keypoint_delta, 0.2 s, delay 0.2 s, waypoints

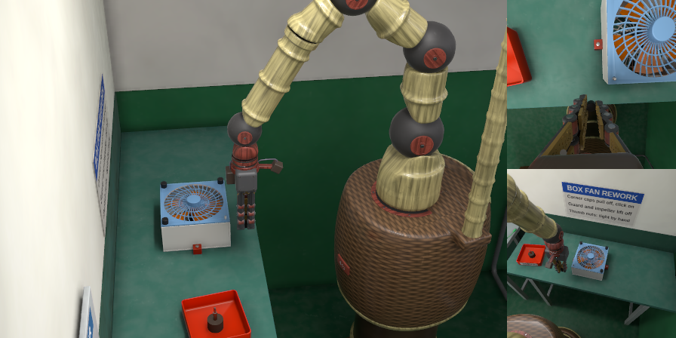R -20 1224 1471, 0 100 0, -11 0 99, 15. Base. Camera 1344, 0 59 81, 100 0 0

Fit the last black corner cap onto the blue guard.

R455479534499501507500501493 B500500500
